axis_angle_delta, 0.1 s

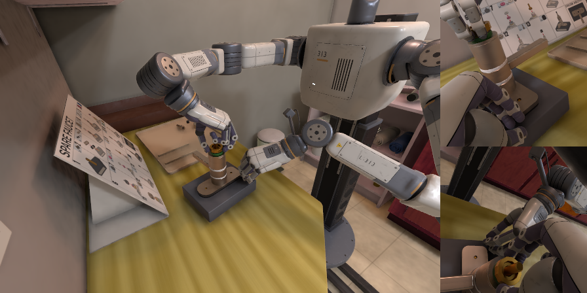R 575 3 1026, 0 -1 -100, -92 38 -1, 31, tips 15 23 124, 24 70 126, 6 69 125, -10 40 66, -22 40 60. L 481 21 912, 15 -43 -89, -94 21 -26, 5, tips 15 -37 124, 21 -57 125, 4 -57 126, -12 -57 122, -28 -59 109. Base. Camera 781 407 1314, -40 -74 -54, -86 51 -6

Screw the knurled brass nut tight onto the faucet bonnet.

right position: 0.2 -0.1 -0.1; rotation: 0.01 -0.01 -1.00 28.0; gripper: 3.0; thumb: 0.0 0.0 0.0; index: 0.0 0.1 -0.1; middle: 0.0 -0.4 0.1; ring: 0.0 0.0 0.0; little: 0.0 0.0 0.0
left position: 0.0 0.0 -0.6; rotation: -0.03 1.00 0.08 0.9; gripper: 0.5; thumb: 0.0 0.0 0.1; index: 0.0 0.0 0.0; middle: 0.0 0.0 0.0; ring: 0.0 0.2 0.0; little: 0.0 0.0 0.0
